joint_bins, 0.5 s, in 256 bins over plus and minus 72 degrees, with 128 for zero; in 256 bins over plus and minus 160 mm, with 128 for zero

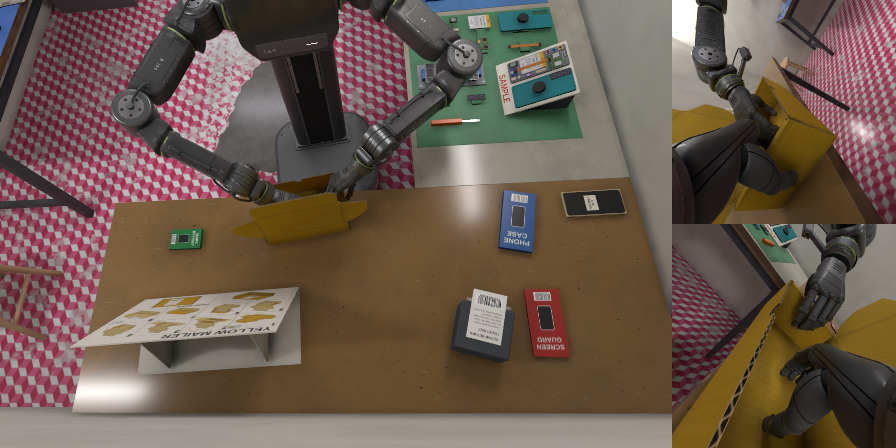R joints 84 40 -107 97 93 -32 -31, 526 -73 15, 18 -1 -98, 18 98 2, 53, tips 10 7 104, 17 70 105, 3 73 105, -11 74 102, -23 76 91. L joints 61 46 -75 107 77 -44 -40, 508 73 39, 34 -6 -94, -3 100 -7, 23, tips 13 -29 104, 17 -66 106, 3 -65 106, -10 -62 102, -24 -57 92. Torso joints 663. Base. Camera 1021 98 1089, -38 -5 -92, 12 99 -11

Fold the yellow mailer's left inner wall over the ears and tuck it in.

128 128 128 128 128 128 128 173 128 128 128 128 128 128 128 128 128 128 128 128 128 128 128 127 128 128 128 129 129 127 49 128 124 127 128 129 128 128 129 128 128 127 128 128 124 128 128 128 128 128
